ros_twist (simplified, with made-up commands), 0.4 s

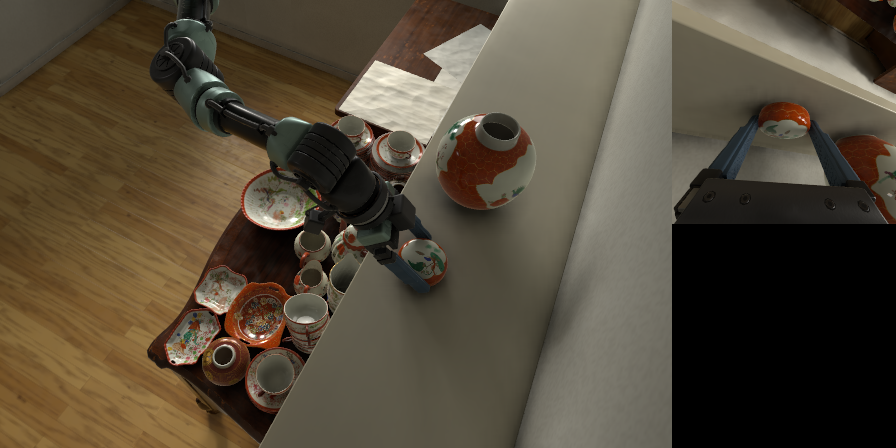R 627 -308 605, 58 20 -79, -33 94 0, 71. Camera 641 -655 1191, -22 49 -84, 89 46 4

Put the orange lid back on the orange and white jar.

twist: {linear: {x: 0.000, y: 0.000, z: 0.062}, angular: {x: 0.00, y: 0.00, z: -0.02}}
gripper: {position: 0.059}
